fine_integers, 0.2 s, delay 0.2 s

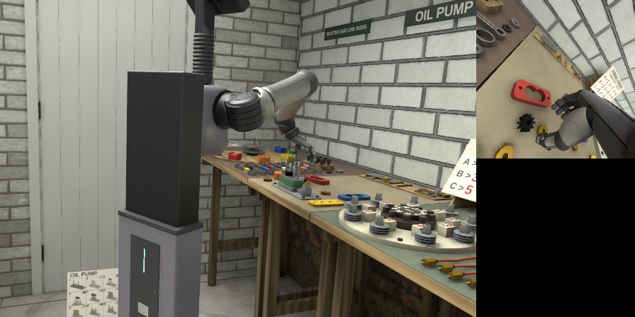R 565 -100 933, -6 -4 -100, 55 -84 0, 46, tips 12 10 105, 18 69 106, 3 68 105, -11 68 102. Base. Camera -904 -886 1203, 78 60 -16, 61 -79 6
56549,-9979,93314,29866,8896,-1084,4613,1240,979,10468,1765,6860,10559,316,6845,10499,-1077,6846,10194,0,0,0

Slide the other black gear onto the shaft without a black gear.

57192,-9908,89345,30298,7463,-1115,4606,1247,941,10467,1760,6864,10556,321,6790,10494,-1072,6811,10192,16,0,0
